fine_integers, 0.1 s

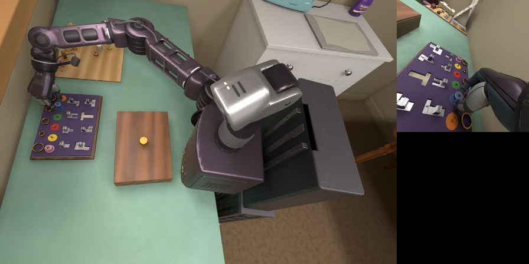R 562 -149 844, -8 6 -99, 17 98 5, 7, tips 13 24 105, 13 50 106, 6 37 58, -9 34 52, -18 34 47. Base. Camera 195 201 1490, -16 -47 -87, -97 -9 23
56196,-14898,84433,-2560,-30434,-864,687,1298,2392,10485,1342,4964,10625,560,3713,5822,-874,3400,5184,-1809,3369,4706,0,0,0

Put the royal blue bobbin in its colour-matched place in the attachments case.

56196,-14940,83995,-2567,-30435,-860,0,1283,2855,10379,1412,4528,10491,557,3710,5807,-886,3401,5155,-1777,3378,4718,-11,-12,-2
